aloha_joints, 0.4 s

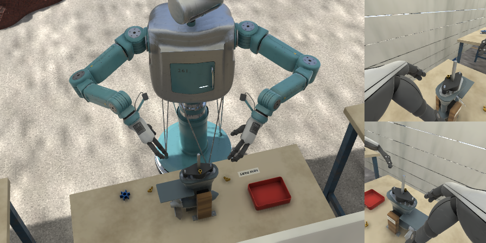R joints 87 48 -61 98 85 -64 36, 571 -148 386, -13 42 -90, 94 33 2, 96, tips 15 -12 123, 24 104 125, 7 105 125. L joints 93 50 -75 100 84 -51 53, 588 132 377, -8 -57 -82, -99 14 0, 96, tips 15 12 123, 24 -106 124, 6 -106 125. Torso joints 244. Base. Camera 1617 -44 1711, -66 -1 -75, 3 100 -4
[1.620, 0.878, -1.306, 1.737, 1.464, -0.889, 0.930, 1.00, 0.015, 0.012, 0.123, 0.024, -0.106, 0.124, 0.006, -0.106, 0.125, 1.511, 0.846, -1.066, 1.719, 1.490, -1.121, 0.621, 1.00, 0.015, -0.012, 0.123, 0.024, 0.104, 0.125, 0.007, 0.105, 0.125, 0.244, 0.000, 0.000, 0.000]

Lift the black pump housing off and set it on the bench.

[1.620, 0.879, -1.305, 1.739, 1.462, -0.889, 0.931, 1.00, 0.015, 0.012, 0.124, 0.024, -0.106, 0.125, 0.006, -0.107, 0.126, 1.467, 0.598, -1.114, 1.526, 1.333, -1.005, 0.775, 1.00, 0.015, -0.012, 0.123, 0.024, 0.105, 0.125, 0.007, 0.105, 0.125, 0.244, 0.000, 0.000, 0.000]
